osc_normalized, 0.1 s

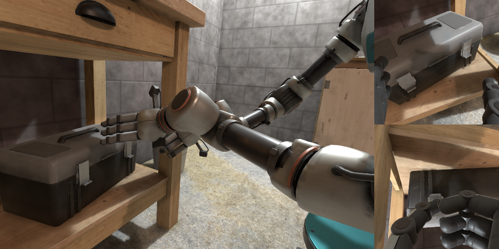R 681 -59 139, 77 9 -63, -11 99 0, 0, tips 0 0 145, 23 11 109, 0 11 108, -23 11 109. L 696 118 232, 82 -37 -42, -49 -84 -22, 126, tips 0 76 145, 23 -73 147, 0 -73 147, -23 -74 147. Base. Camera 385 602 389, 30 -93 -21, -94 -32 6

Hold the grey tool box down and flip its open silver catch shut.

[-0.025, 0.000, 0.005, 0.000, 0.007, 0.003, 1.00, 0.000, 0.000, 0.000, 0.000, 0.000, 0.000, 0.000, 0.000, 0.000, 0.000, 0.000, 0.000, -0.057, 0.014, -0.001, 0.000, 0.000, 0.000, -1.00, 0.000, 0.000, 0.000, 0.000, 0.000, 0.000, 0.000, 0.000, 0.000, 0.000, 0.000, 0.000, 0.000, 0.000, 0.000]
